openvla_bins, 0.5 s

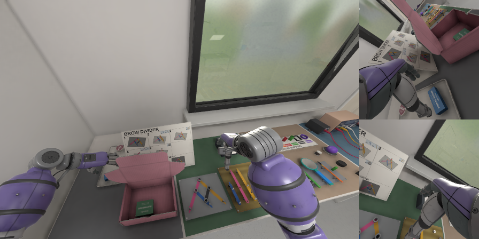R 180 142 495, 0 77 64, 3 -64 77, 96, tips 15 -12 123, 21 106 124, 4 106 125, -13 107 122. L -346 232 573, -3 60 80, -90 32 -28, 79, tips 15 1 124, 21 -94 126, 4 -94 125, -13 -95 122. Base. Camera 635, 0 -77 -64

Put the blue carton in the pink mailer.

128 128 128 128 128 128 255 128 128 128 128 128 128 128 128 128 128 128 128 123 139 137 123 124 130 210 128 128 128 128 128 128 128 128 128 128 128 128 128 128 128
